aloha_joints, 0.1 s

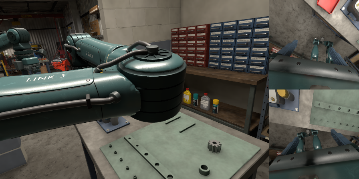R joints 87 46 -77 119 -87 101 -107, 384 -161 159, 0 0 -100, 0 -100 0, 110. L joints 99 55 -81 118 103 -102 64, 383 218 214, 0 0 -100, 0 -100 0, 110. Torso joints 409. Base. Camera 100 -542 376, 76 56 -33, 56 -82 -10
[1.733, 0.968, -1.408, 2.056, 1.796, -1.788, 1.121, 1.00, 1.513, 0.797, -1.339, 2.076, -1.514, 1.756, -1.862, 1.00, 0.409, 0.000, 0.000, 0.000]

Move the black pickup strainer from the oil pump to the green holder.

[1.733, 0.968, -1.407, 2.056, 1.796, -1.788, 1.121, 1.00, 1.513, 0.796, -1.340, 2.075, -1.514, 1.757, -1.862, 1.00, 0.409, 0.032, 0.029, -0.005]
